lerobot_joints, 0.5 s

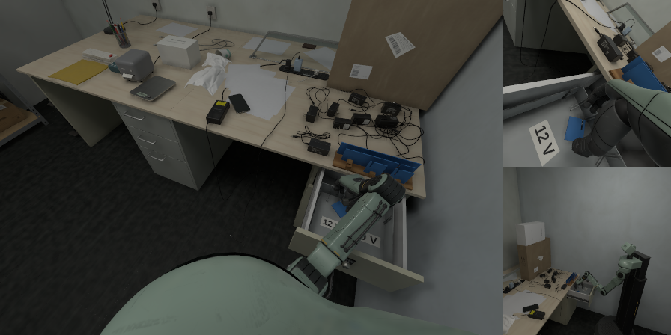R joints 67 24 92 23 -92 -51, 384 -504 116, -11 -7 -99, 97 -22 -9, 70, tips 19 11 149, 30 101 150, 8 101 150, -13 48 80. Torso joints 462. Base. Head -18 52. Camera 102 -24 858, 59 -19 -79, -31 -95 0
{"j1.pos": 66.8, "j2.pos": 23.6, "j3.pos": 92.3, "j4.pos": 22.6, "j5.pos": -92.0, "j6.pos": -50.5, "grip.pos": 61, "thumb_x.pos": 19.3, "thumb_y.pos": 11.2, "thumb_z.pos": 148.6, "index_x.pos": 30.4, "index_y.pos": 100.6, "index_z.pos": 149.8, "middle_x.pos": 8.4, "middle_y.pos": 100.6, "middle_z.pos": 149.7, "ring_x.pos": -13.5, "ring_y.pos": 48.2, "ring_z.pos": 79.8, "t1.pos": 461.8, "forward.pos": 0.0, "left.pos": 0.0, "turn_left.pos": 0.0, "pan.pos": -18.0, "tilt.pos": 51.8}

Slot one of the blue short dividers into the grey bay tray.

{"j1.pos": 65.1, "j2.pos": 21.0, "j3.pos": 94.7, "j4.pos": 12.8, "j5.pos": -87.4, "j6.pos": -31.5, "grip.pos": 61, "thumb_x.pos": 19.4, "thumb_y.pos": 11.2, "thumb_z.pos": 148.5, "index_x.pos": 30.4, "index_y.pos": 100.7, "index_z.pos": 149.7, "middle_x.pos": 8.3, "middle_y.pos": 100.6, "middle_z.pos": 149.7, "ring_x.pos": -13.5, "ring_y.pos": 48.4, "ring_z.pos": 79.5, "t1.pos": 461.8, "forward.pos": -0.2, "left.pos": 0.0, "turn_left.pos": 0.0, "pan.pos": -18.0, "tilt.pos": 51.8}
